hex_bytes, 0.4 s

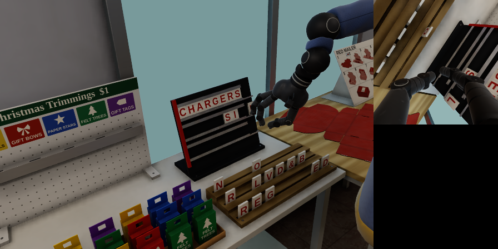R 249 462 929, -40 86 32, -81 -49 32, 30, tips 0 -12 176, 15 18 178, -15 62 178. Camera 627, -4 43 90, 100 9 0

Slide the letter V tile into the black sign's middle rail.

8F57B68238A38C5485CE6800800800800800800800800800
